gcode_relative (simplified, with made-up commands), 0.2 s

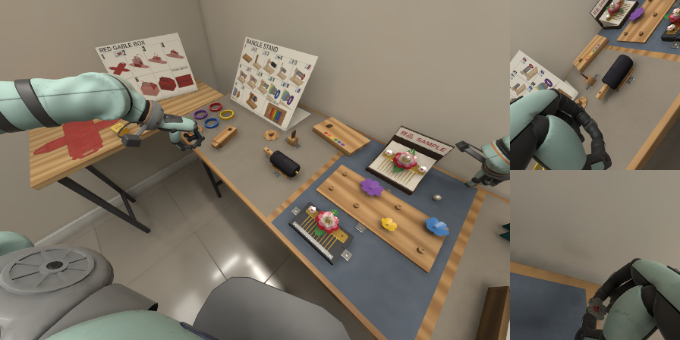R 640 -493 836, 0 0 -100, 42 -91 0, 3, tips 14 27 90, 15 47 91, 5 37 56. L 421 316 992, 0 0 -100, -76 65 0, 0, tips 14 -33 90, 17 -42 91, 6 -37 57. Base. Camera 163 28 1316, 57 24 -79, 32 -94 -6

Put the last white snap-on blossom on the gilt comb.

T1 G91 G1 X-0.2 Y0.0 Z27.9 A0.0 B0.0 C0.0 S0.4
